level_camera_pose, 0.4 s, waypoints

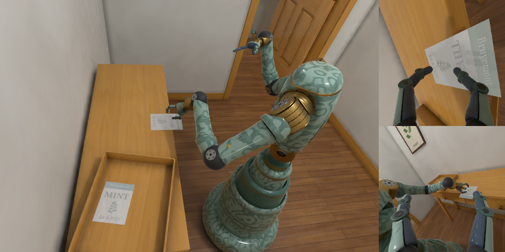R 297 493 933, -67 7 -74, -67 36 65, 83, tips 0 -50 96, 0 49 97. L 6 737 762, -63 75 21, 71 66 -24, 29, tips 0 22 97, 0 -18 97. Camera 779, 9 72 69, 99 -12 0
R574623483433507426433536565083t500500500i500500500 L502684440437575521571566476029t500500500i500500500

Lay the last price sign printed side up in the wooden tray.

L519686442414543526541590488026t500498499
